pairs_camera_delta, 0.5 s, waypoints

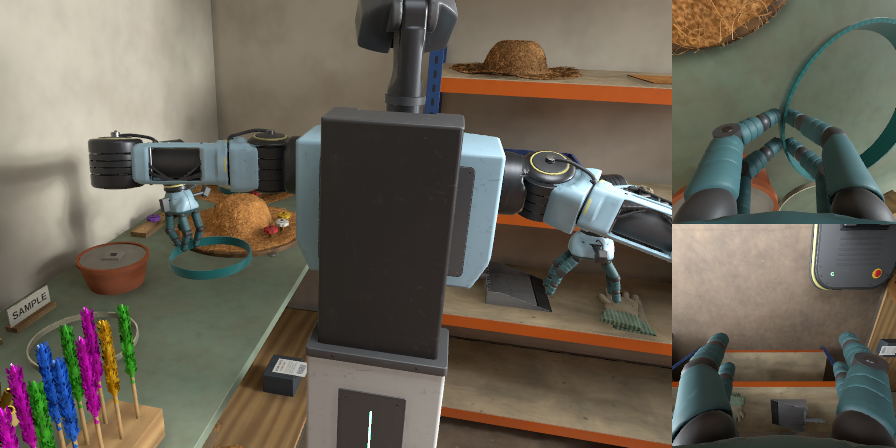R 526 139 1138, -3 93 37, -98 -10 19, 112, tips 19 -66 131, 19 66 131, -19 66 131, -19 -66 131. L -366 47 1311, 12 96 25, 76 7 -65, 0, tips 18 6 131, 19 -10 131, -19 -8 131, -19 8 131. Base. Camera 1386, 3 -93 -37

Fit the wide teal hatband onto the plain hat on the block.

R: position x=+0 y=+0 z=+0 rotation rx=+0.0 ry=-0.1 rz=+0.2 thumb thumb_x=+0 thumb_y=+0 thumb_z=+0 index index_x=+0 index_y=+0 index_z=+0 middle middle_x=+0 middle_y=+0 middle_z=+0 ring ring_x=+0 ring_y=+0 ring_z=+0 | L: position x=+2 y=-70 z=+26 rotation rx=+0.6 ry=-21.1 rz=-8.5 thumb thumb_x=+0 thumb_y=-5 thumb_z=-2 index index_x=+0 index_y=+6 index_z=-3 middle middle_x=+0 middle_y=+7 middle_z=-3 ring ring_x=+0 ring_y=-6 ring_z=-2 | base forward=+1 left=+0 turn_left=+0.0
